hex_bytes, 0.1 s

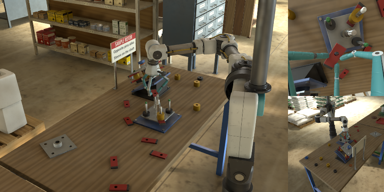R 38 885 1627, -2 100 1, -97 -2 -23, 30, tips 0 -29 166, 14 11 166, -13 11 166. Base. Camera 988, -1 48 88, 100 1 0

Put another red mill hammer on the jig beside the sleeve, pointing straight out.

804801880800800800EA2800800800800800800800800800800800800
